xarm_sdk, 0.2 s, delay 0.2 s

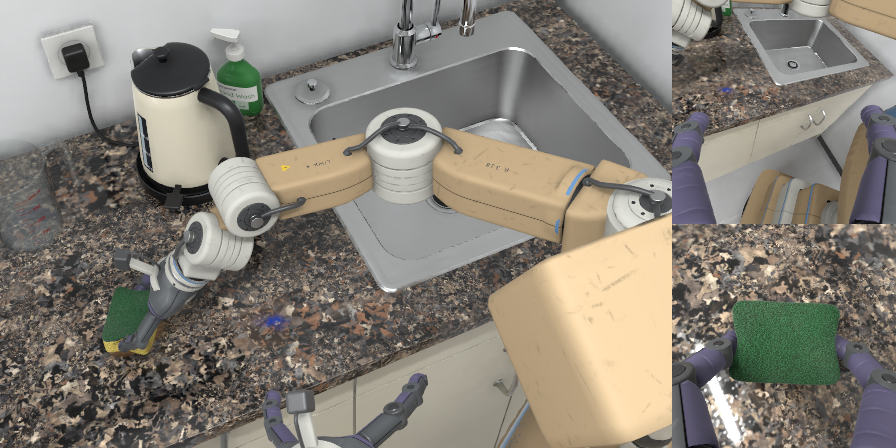R 639 -141 956, 59 17 -79, 28 -96 0, 70, tips 0 -43 146, 0 43 147. L 276 -11 1205, 15 -87 -48, -91 -31 27, 126, tips 0 75 146, 0 -74 147. Camera 142 339 1941, 23 -58 -78, -94 -35 -1
right.set_servo_cartesian([638.9, -141.1, 955.5, 180.0, -37.7, 16.5])
right.set_gripper_position(469)
right.move_thumb(0.0, -42.7, 146.4)
right.move_index(0.0, 43.4, 147.1)
left.set_servo_cartesian([276.2, -11.2, 1205.1, 150.1, -56.5, -45.7])
left.set_gripper_position(850)
left.move_thumb(0.0, 74.6, 146.0)
left.move_index(0.0, -74.1, 146.5)

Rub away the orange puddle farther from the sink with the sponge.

right.set_servo_cartesian([638.9, -140.6, 933.4, 180.0, -37.7, 16.5])
right.set_gripper_position(370)
right.move_thumb(0.0, -38.2, 146.1)
right.move_index(0.0, 36.4, 147.0)
left.set_servo_cartesian([276.2, -11.0, 1205.0, 150.2, -56.5, -45.8])
